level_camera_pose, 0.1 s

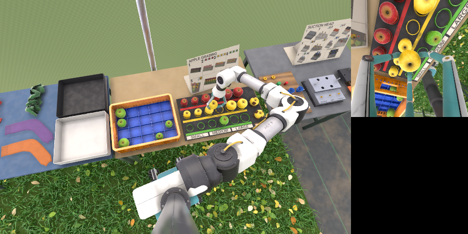R 257 1079 506, -4 99 -10, 11 -9 -99, 57, tips 0 -35 198, 30 17 199, -29 18 199. Base. Camera 1253, 0 93 36, 100 0 0
R564770377496599490511491401057t500500500i500500500m500500500 B500500500

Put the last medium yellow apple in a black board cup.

R579774382496600491510492401042t500527494i466479488m533480489
